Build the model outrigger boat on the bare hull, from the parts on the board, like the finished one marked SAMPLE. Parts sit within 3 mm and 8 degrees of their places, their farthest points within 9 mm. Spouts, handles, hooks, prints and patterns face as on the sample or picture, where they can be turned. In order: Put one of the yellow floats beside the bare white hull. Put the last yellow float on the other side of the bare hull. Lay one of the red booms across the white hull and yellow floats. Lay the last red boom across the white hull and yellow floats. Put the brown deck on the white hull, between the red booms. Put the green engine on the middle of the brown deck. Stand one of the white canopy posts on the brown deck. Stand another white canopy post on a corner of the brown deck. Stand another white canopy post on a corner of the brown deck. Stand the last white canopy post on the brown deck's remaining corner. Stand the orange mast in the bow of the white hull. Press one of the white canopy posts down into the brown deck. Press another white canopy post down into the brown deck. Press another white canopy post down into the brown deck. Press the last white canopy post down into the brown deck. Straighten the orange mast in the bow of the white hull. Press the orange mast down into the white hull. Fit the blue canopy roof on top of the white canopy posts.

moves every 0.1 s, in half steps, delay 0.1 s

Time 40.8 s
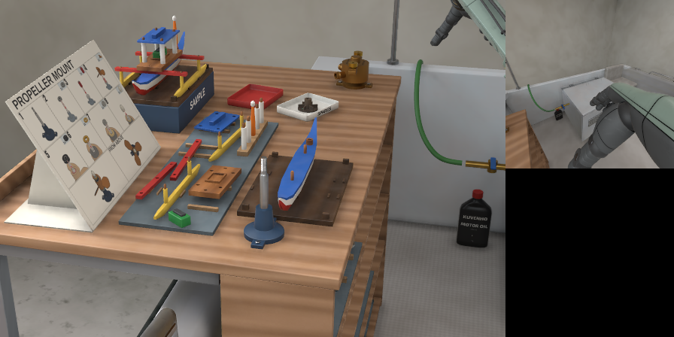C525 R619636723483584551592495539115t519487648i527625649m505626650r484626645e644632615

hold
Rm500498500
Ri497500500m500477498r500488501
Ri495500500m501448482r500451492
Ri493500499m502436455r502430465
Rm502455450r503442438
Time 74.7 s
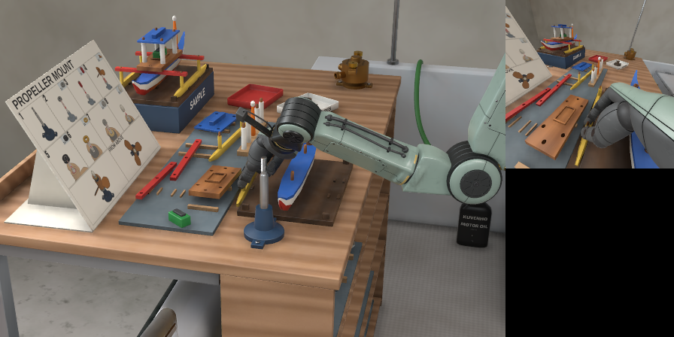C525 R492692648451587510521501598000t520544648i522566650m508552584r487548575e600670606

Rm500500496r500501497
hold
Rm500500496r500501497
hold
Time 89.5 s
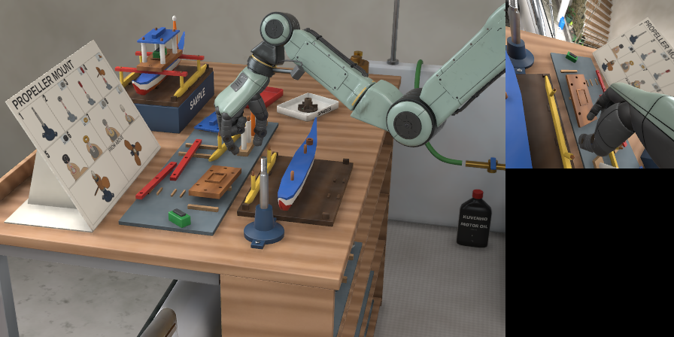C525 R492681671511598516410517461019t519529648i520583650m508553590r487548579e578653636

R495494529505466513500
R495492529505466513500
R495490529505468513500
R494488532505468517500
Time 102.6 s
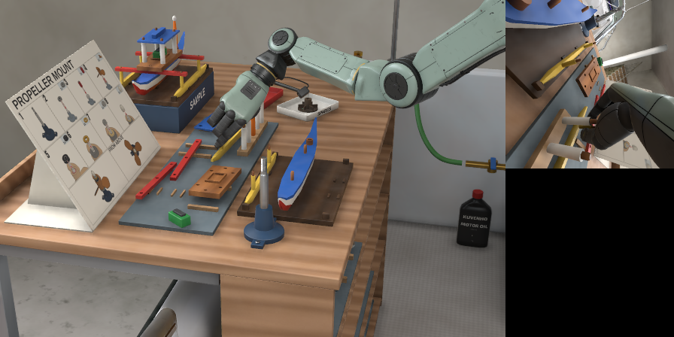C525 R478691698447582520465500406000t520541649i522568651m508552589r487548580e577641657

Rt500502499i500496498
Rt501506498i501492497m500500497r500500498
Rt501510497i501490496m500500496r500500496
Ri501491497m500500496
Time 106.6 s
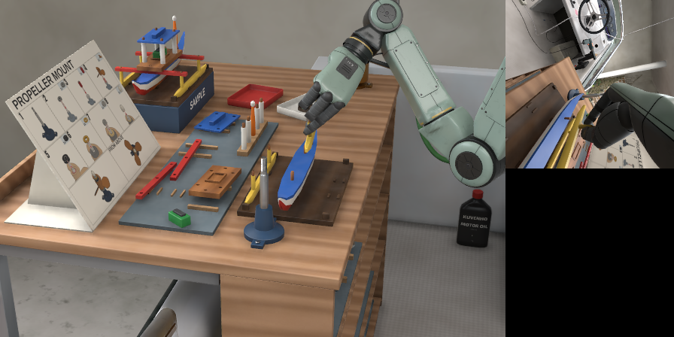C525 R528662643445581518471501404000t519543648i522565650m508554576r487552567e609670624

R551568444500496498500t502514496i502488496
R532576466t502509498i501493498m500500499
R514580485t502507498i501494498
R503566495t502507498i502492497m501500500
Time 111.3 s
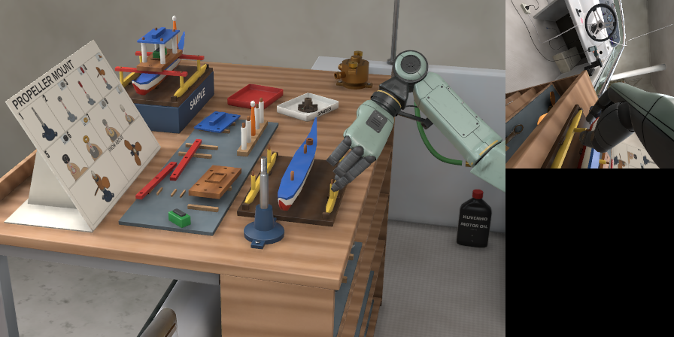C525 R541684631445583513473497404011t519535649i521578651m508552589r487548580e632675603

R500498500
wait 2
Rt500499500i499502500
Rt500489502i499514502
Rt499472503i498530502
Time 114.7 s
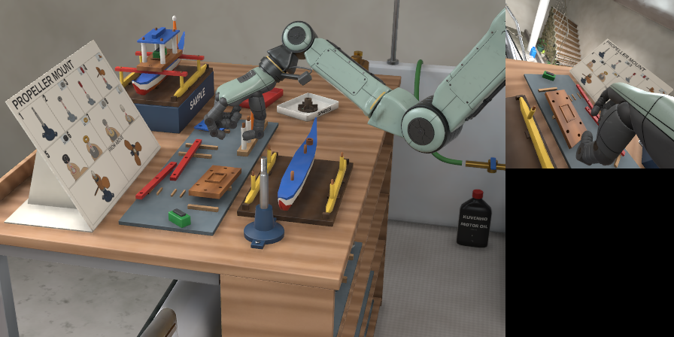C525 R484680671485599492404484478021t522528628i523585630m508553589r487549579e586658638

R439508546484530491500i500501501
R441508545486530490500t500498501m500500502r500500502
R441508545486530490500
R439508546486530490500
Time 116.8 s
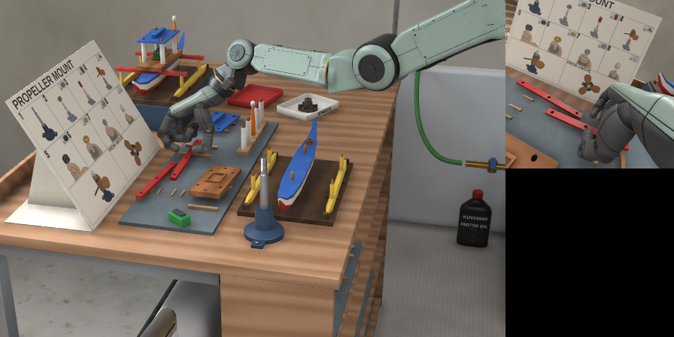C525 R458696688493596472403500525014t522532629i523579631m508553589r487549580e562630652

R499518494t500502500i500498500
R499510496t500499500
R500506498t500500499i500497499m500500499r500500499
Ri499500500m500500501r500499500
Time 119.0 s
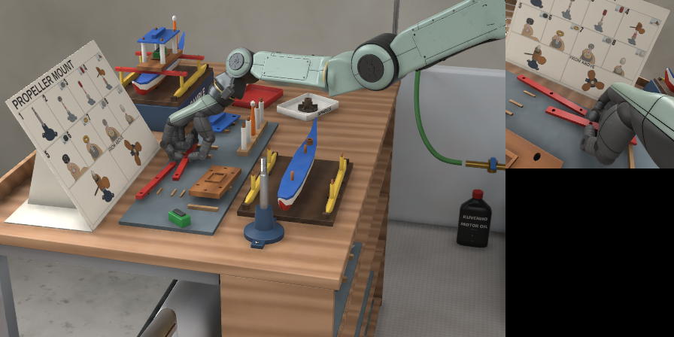C525 R457700686493596472403500525001t522540628i524568631m508552582r487548573e561630652

R500474500e500474500
R500458500m500500497r500501497e500462500
R502454500e502460500
R502458500m500501498r500501498e500460500
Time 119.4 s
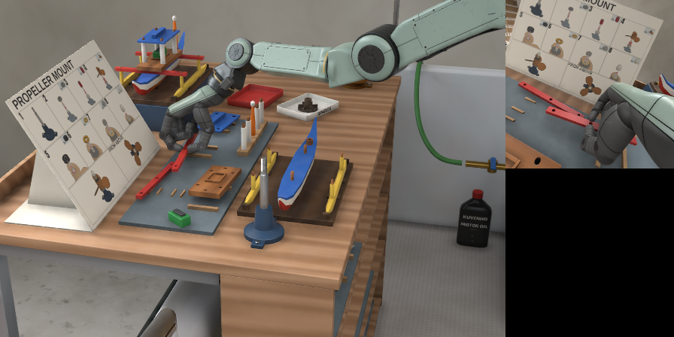C525 R457693686493596472403500525001t522540628i524568631m508552578r487550570e562625652

R502468500e498458500
R500484500m500502499r500502499
hold
hold
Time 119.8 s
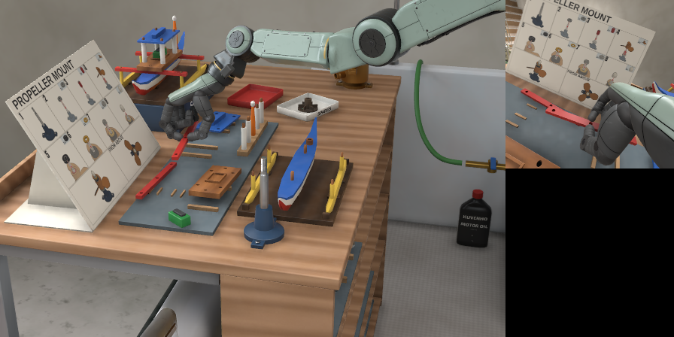C525 R458688686493596472403500525002t522540628i524568631m508554576r487551568e561617652

hold
hold
R500476500
R502456500500502500500
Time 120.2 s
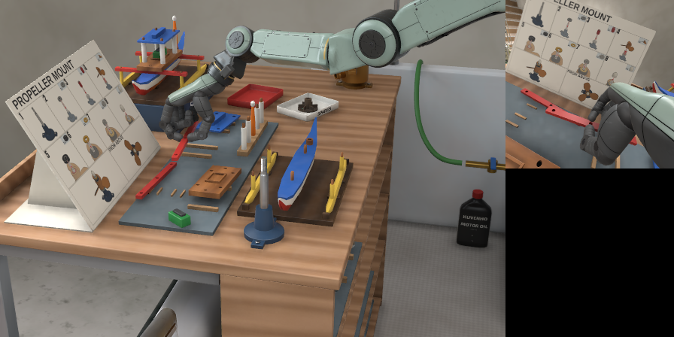C525 R457687686493596472403500525002t522540628i524568631m508554576r487552568e562617652

R509460492500508500500
R517472485500512500500
R523478481500516500500
R527482479498520500500
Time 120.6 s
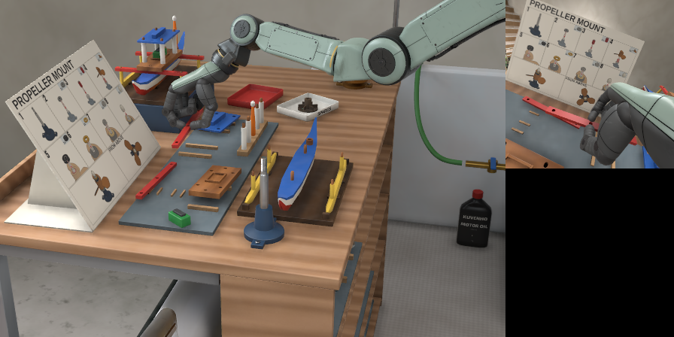C525 R460679684491596473405499531002t522540628i524568631m508554576r487552568e566625648

R534490473498524498500
R539496470498528498500
R542498466498532500500
R546498461498536500500
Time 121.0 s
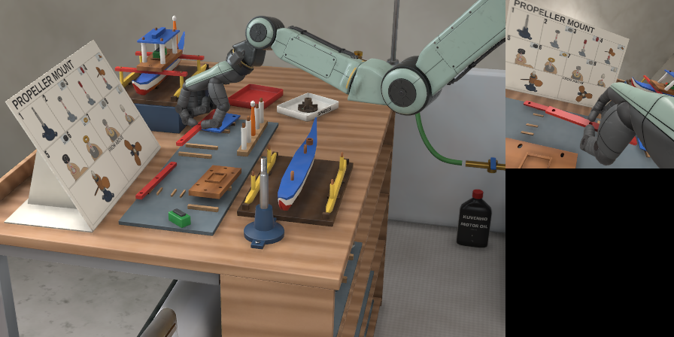C525 R467677679485596474413500550002t522540628i524568631m508554576r487552568e575638639

R548498461498536500500
R548498461498536500500
R546498463498536500500
R546498461498534498500
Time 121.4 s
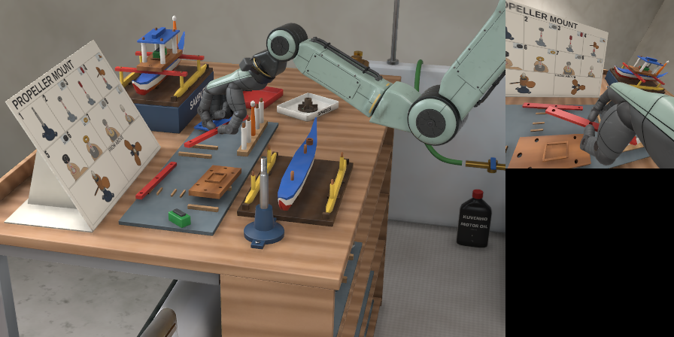C525 R478676670477595479431499572002t522540628i524568631m508554576r487552568e587649627

R546500461498534498500
R546500461498536498500
R546500461498536498500
R546498461498536500500
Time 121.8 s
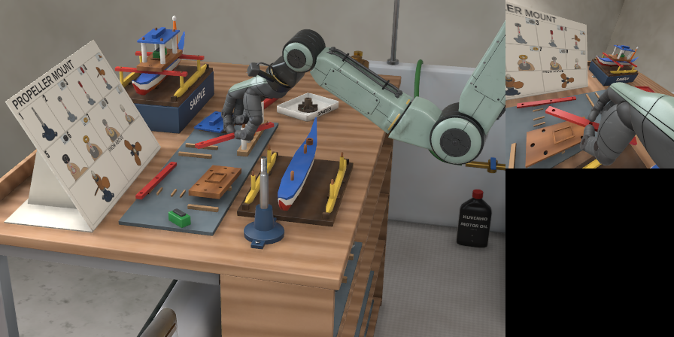C525 R487675663472595484450500587002t522540628i524568631m508554576r487552568e595655618

R546500461500536500500i502488493
R544500461500536498500
R543498459498536498500
R543498459498534498500
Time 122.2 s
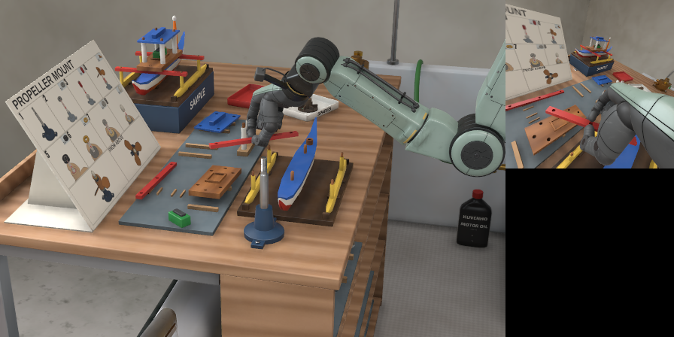C525 R498674654467594493479501598002t522540628i524568631m508554576r487552568e602658611

R546500461498534498500
R544500461498536498500
R543500459498536498500
R543504459498536498500
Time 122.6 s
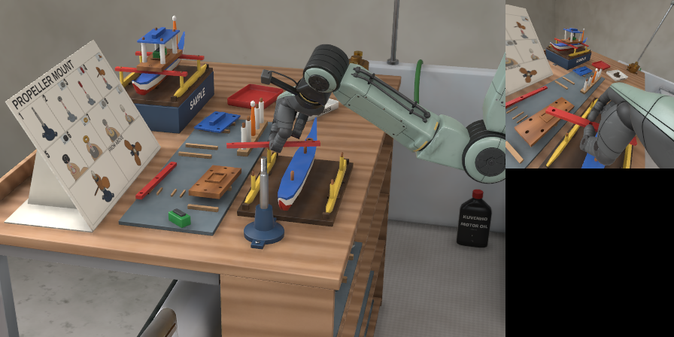C525 R508674645465594500507502600002t522540628i524568631m508554576r487552568e606659607

R540516464498532498500
R531526470498526498500
R517536483498516498500
R505536495
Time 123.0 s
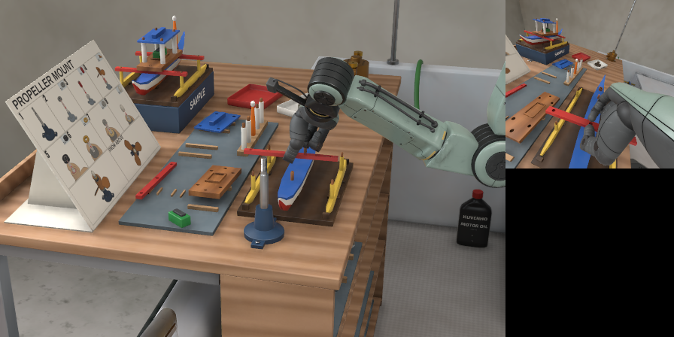C525 R516677639465594507529503596002t522540628i524568631m508554576r487552568e609660604

R500524500
R500512500500498498500
hold
hold
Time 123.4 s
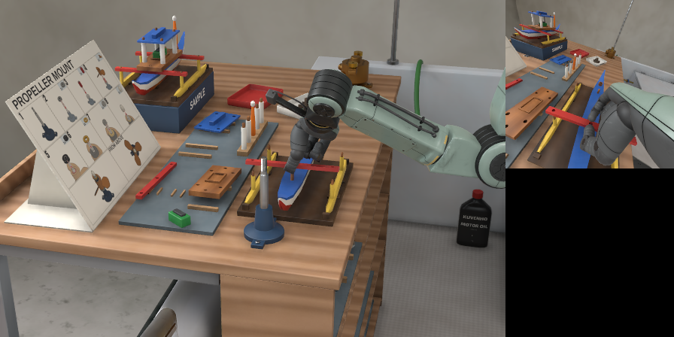C525 R516682638467594507529503596002t522540628i524568631m508554576r487552568e611660604

hold
R498500500
hold
R500500500
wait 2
R502502500504502499500
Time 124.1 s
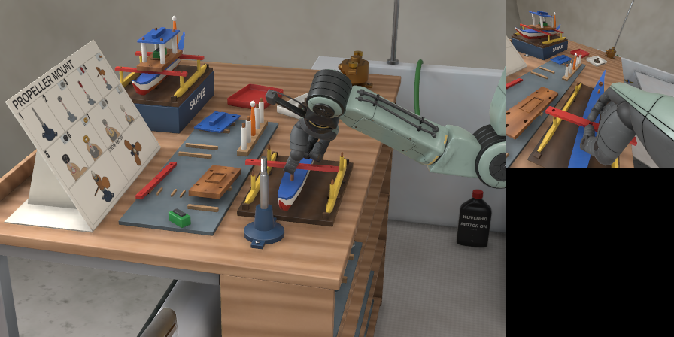C525 R516682638467594507529503596002t522540628i524568631m508554576r487552568e610660604

R502506498508502501500
R502508498510502500500
R502506500510502500500
R502504500506502501500
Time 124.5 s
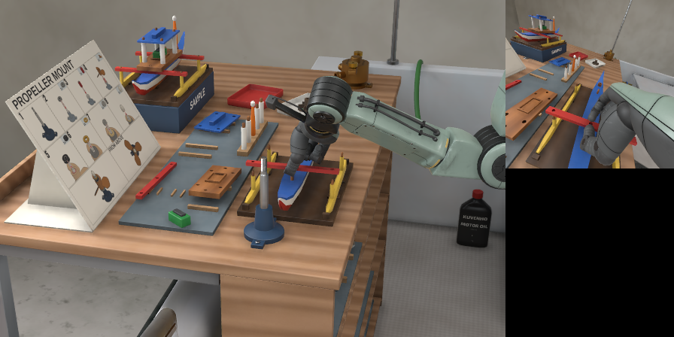C525 R516683638467594512530499595002t522540628i524568631m508554576r487552568e611660603

R500506500502502500500
R500506500
R500506500
R500508500
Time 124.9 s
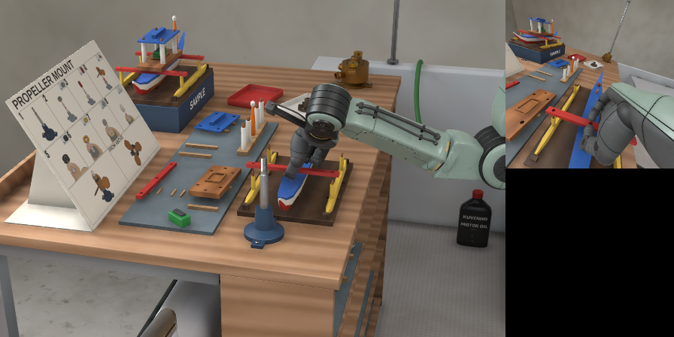C525 R517684638467593515531496595002t522540628i524568631m508554576r487552568e612660603

R500508500
R500510500
R500508500t501510497
R500508500
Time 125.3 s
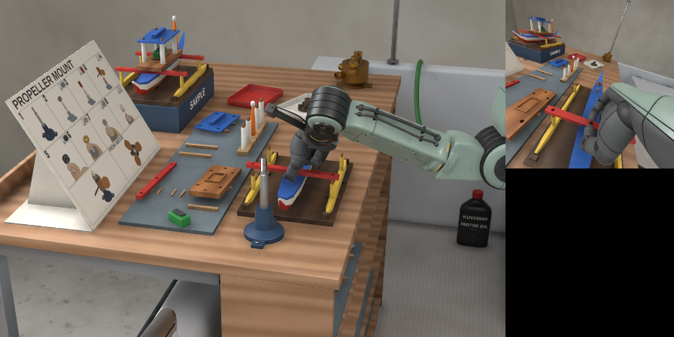C525 R517685638467593515531496595001t522540627i525567630m508554576r487552568e612660603

hold
hold
R502506500
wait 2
R500506500496502499500
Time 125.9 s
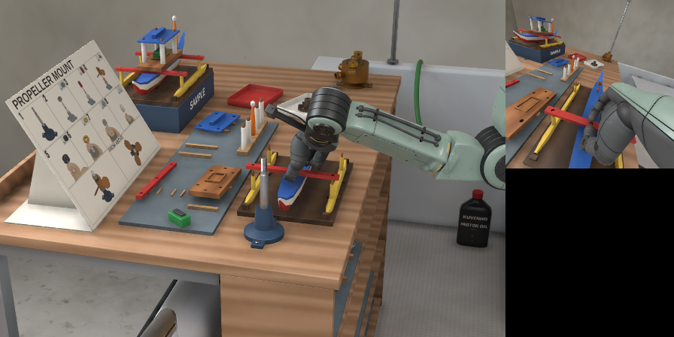C525 R517686638467593515531496595001t522540628i525567630m508554576r487552568e612660603

R500504500493504497500
R500504500491506496500
R502506500491506498500
R502510498
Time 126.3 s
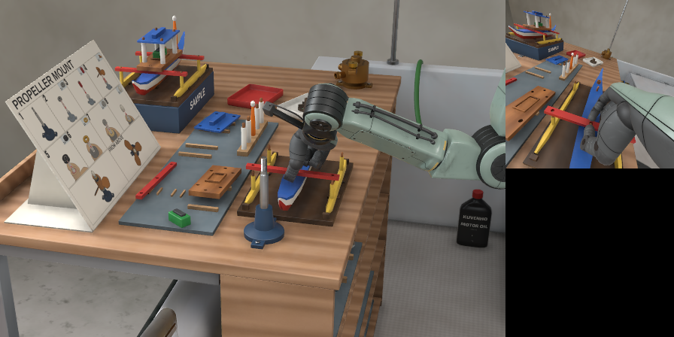C525 R517686638468594513533498594001t522540628i525567630m508554576r487552568e610660603

R502514498
R500516500500500498500
R500518500
R500514500
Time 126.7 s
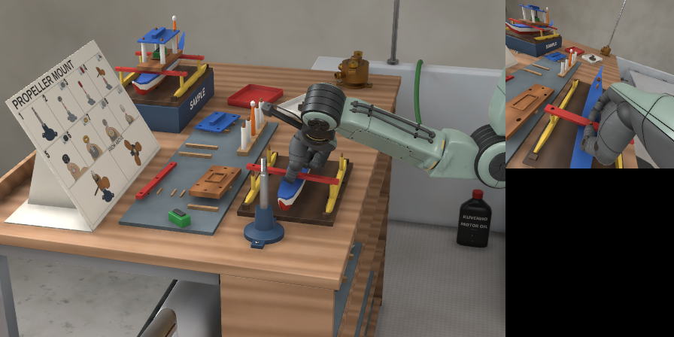C525 R517688638469595511535501594002t522540628i525567630m508554576r487552568e610660603

R502512500
R502516500
R502520500
R500522500
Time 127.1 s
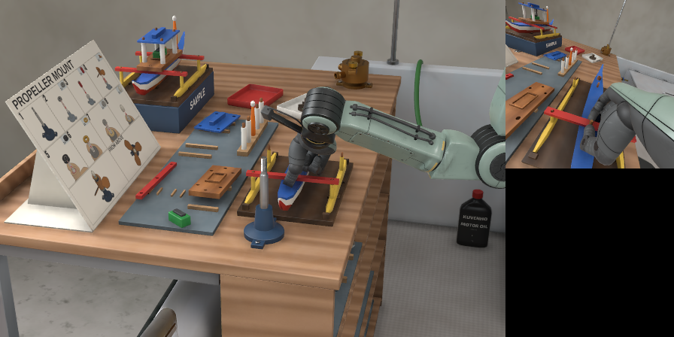C525 R517689638469594511535501594001t522540628i525567630m508554576r487552568e610660603

R500520500t501511496i502490495
R502518500
R500514500
R500510500
R500506500
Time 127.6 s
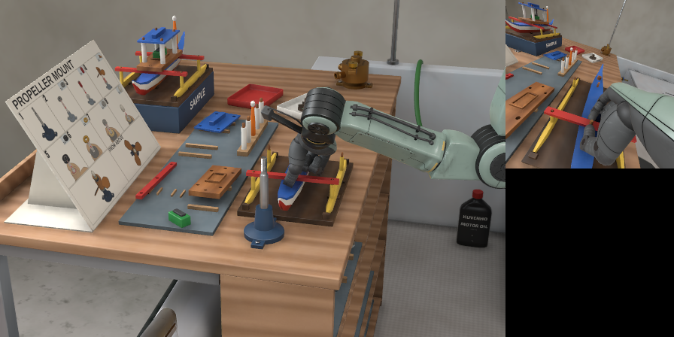C525 R517689638469594511535501594002t522540627i525567629m508554576r487552568e610660603

hold
R500506500
hold
hold
R500500500
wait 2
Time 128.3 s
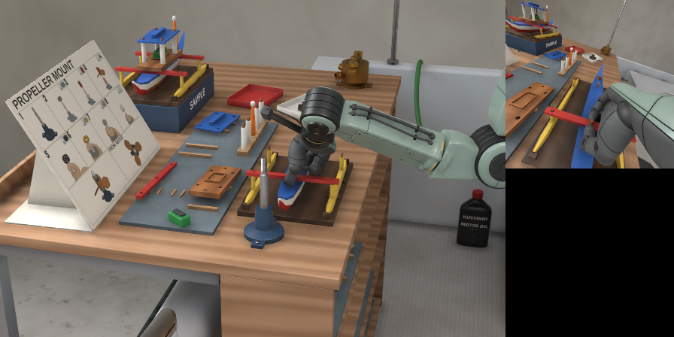C525 R517689638469595511535501594001t522540628i525567630m508554576r487552568e610660603

hold
R500500500
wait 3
Rt501508497i501493496
Rt500502499i500498499
Rt500499500i500501500
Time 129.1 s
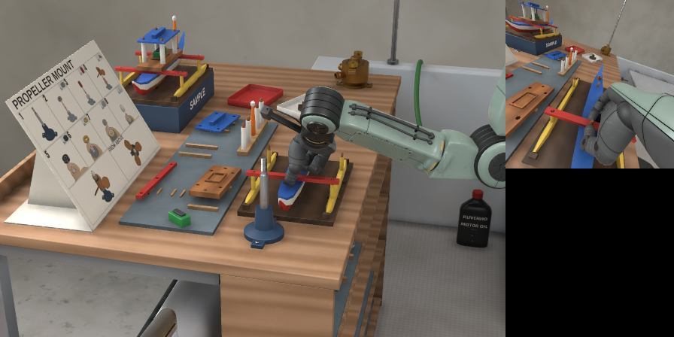C525 R517689638469595511535501594001t522540628i525568630m508554576r487552568e610660603

hold
Rt500499500
Rt500499500i500501500
Rt500496500i499503499
Rt501492500i499510499m500499504r500498504
Rt501491501i499510500m500498508r500497507
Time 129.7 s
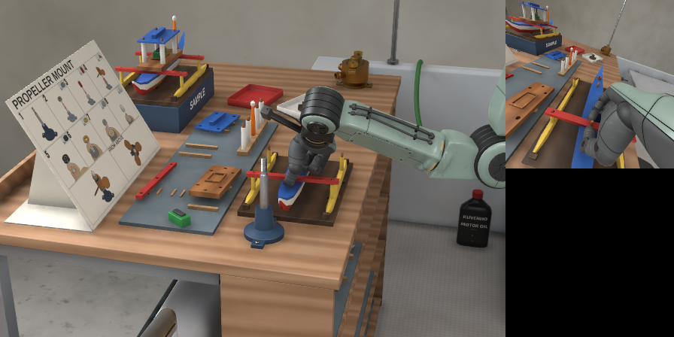C525 R517689638469595511535501594007t522536628i524571630m508554576r487552568e610660603

Rt500496501i499506501m500498509r500497508
Rm500500507r500499507
Rm500500506r500500505
R500498500t500501500i500499500
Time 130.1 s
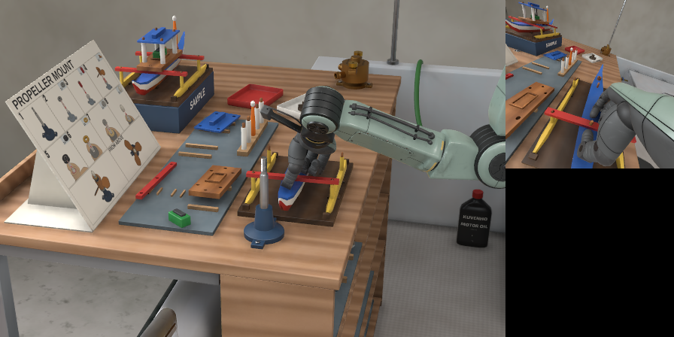C525 R517689638469595511535501594016t522531629i523579630m508552587r487548577e610660603

R500490500t501504499i501496499m499500500r500500499
R500480500m500500496r500500496
R500476500t500504499
R502480500t499500501i499503501m500500502r500500503
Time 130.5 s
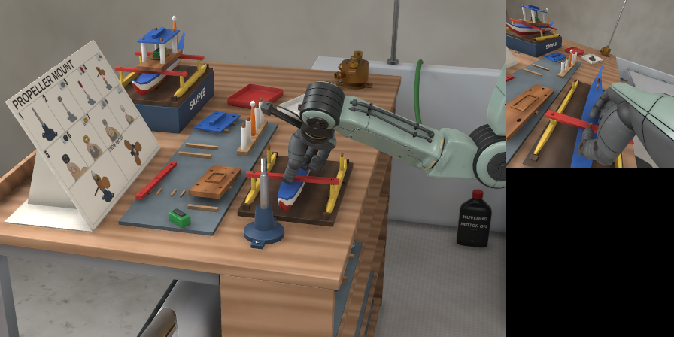C525 R517686638469595511535501594011t523534628i524576630m508552586r487549576e609660603

R500488500
Rt500498501
R500500500
hold
R500500500500498500500t500502500i500498500
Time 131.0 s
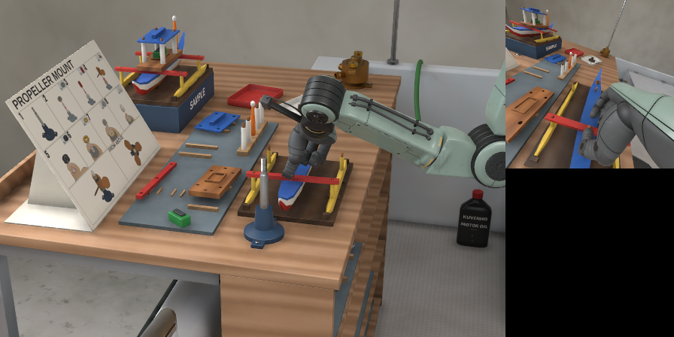C525 R517684638469595511535501594013t522534629i523579631m508552589r487549580e608660603

R500500500502492498500t500505500i501495500
R500500500502484498500
R500500502503476495500i500496500
R500500502503472495500i500498500
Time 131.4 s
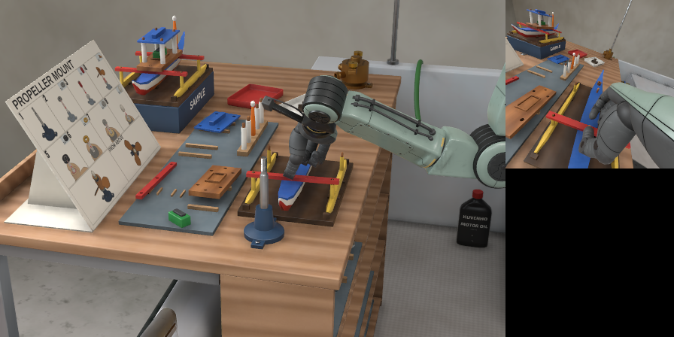C525 R517684638470595510531500595008t522537629i524576631m508552589r487549580e610660603

R500498502503468495500t500501500
R500498502505466495500t500499499i500498499r500500499
R498498500505466495500t501502498i501495498m500500498r500500497
R500500500505466493500t500499500i500499500m500500501r500499500
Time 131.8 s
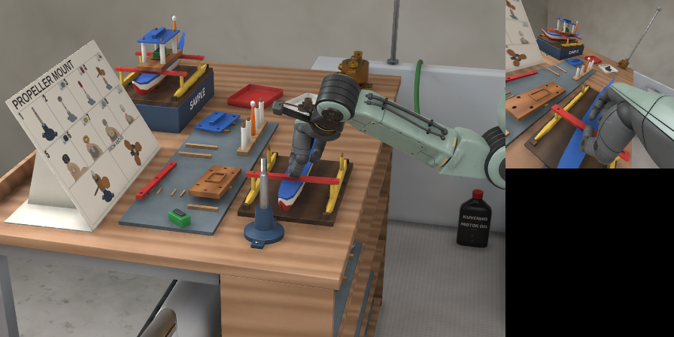C525 R517684638472596505505496600005t522539629i524573631m508552589r487549580e616661604

R500500502505466493500t500502499i500498499m500500499r500500499
R498498502505466495500t499500501i499502501m500500502r500500502
R498498500503466495500r500500501
R500498500503468495500t500500501r500500501
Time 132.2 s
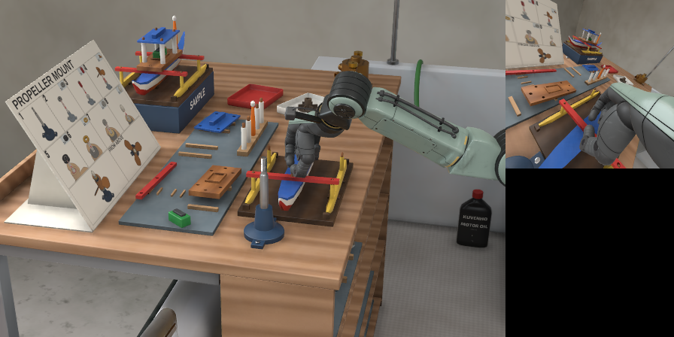C525 R517684638477597502479493597003t522540628i524571630m508552588r487548579e621662604

R500500500505466495500i500501500
R498500502505466495500
R498498502503466495500
R500500500503466495500
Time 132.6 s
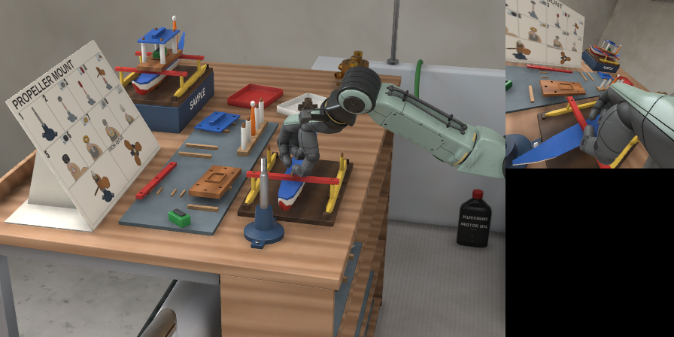C525 R517683638481598500454491588004t522540629i524573630m508552590r487548580e625662604

R500500500505466495500
R498498500505466493500
R498498500505468493500
R498498500503468495500
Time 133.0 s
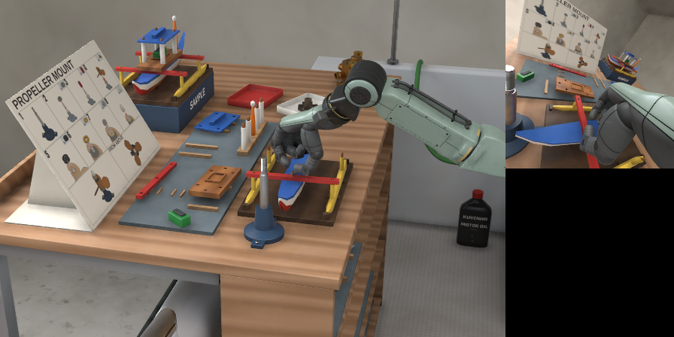C525 R517683639486599499432491573004t522540629i524573630m508552590r487548580e627662605

R498500500503466495500
R498498500505466493500
R500498500505466493500
R500500500503466495500
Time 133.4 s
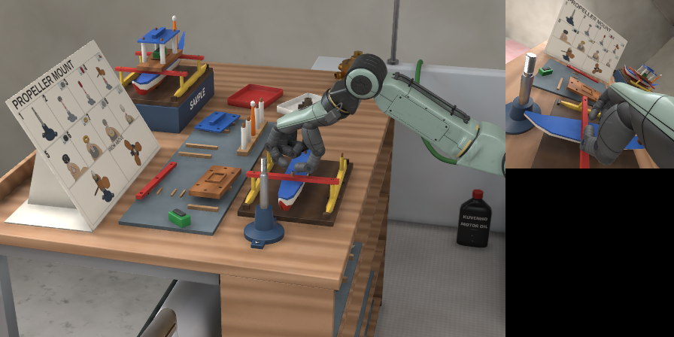C525 R516683639491600499415493553004t522540629i524573630m508552590r487548580e626662605

R498502500503468495500
R498500500503474495500
R500500500501480496500
R500500500502488498500
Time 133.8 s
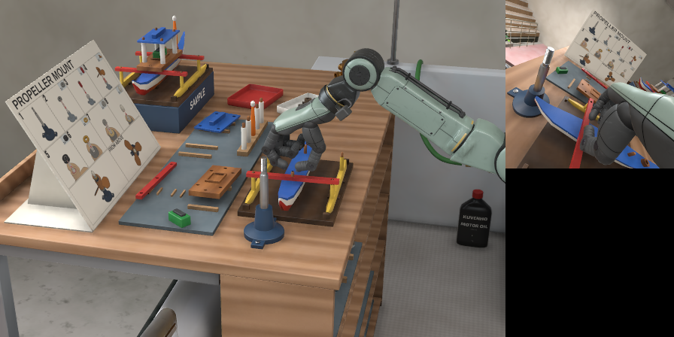C525 R516683639495600500405495531004t522540629i524573630m508552590r487548580e623662607

R500502500502494498500
R500504500
hold
hold
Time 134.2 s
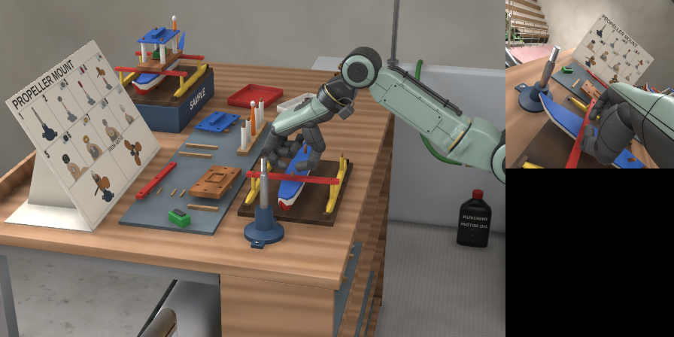C525 R516683639497600501403497524004t522540629i524573630m508552590r487548580e622662607

hold
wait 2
R502512500
R502524498
R500522498500500502500
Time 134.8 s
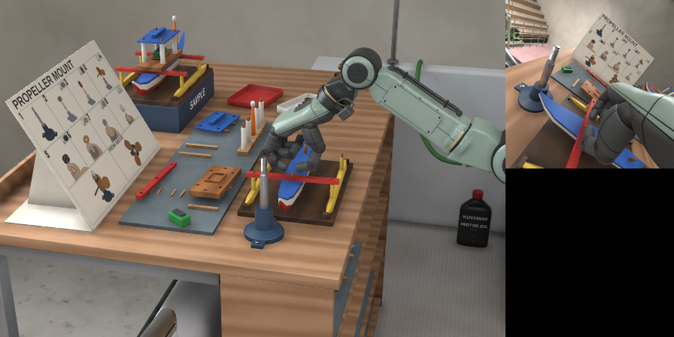C525 R516685639497600501403497525004t522540629i524573630m508552590r487548580e623662607

R500514500
R502514500
R502518500
R500520500t500499502
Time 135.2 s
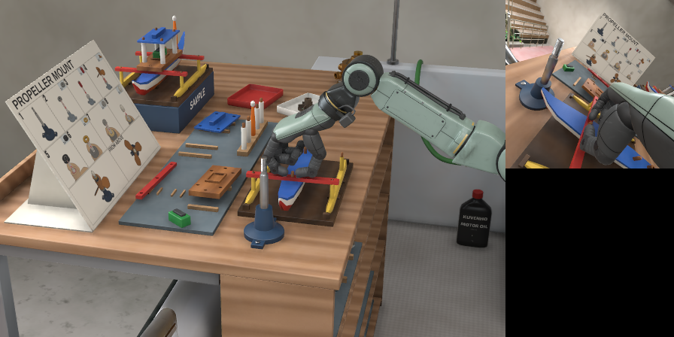C525 R517687638496600501403496525003t522540627i524573630m508552590r487548580e624662606

R502524500
R502528500t500501500i500498500m500500498r500500499
R502532500t500503500i500496499m500499496r500500496
R502536500t501505500i501495499
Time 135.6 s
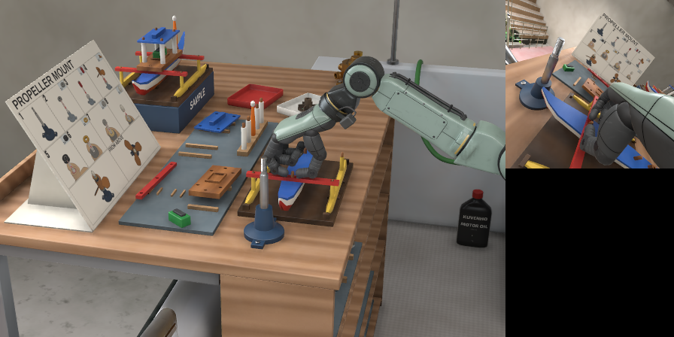C525 R517687638495600501403495525003t522540627i524573629m508552590r487548580e625662606

R502536500t501505500i501495499m500500496r500500496
R504536499m500500496r500500497
Rt501502502i500498501m500500496r500500497
Rm500500496r500501497
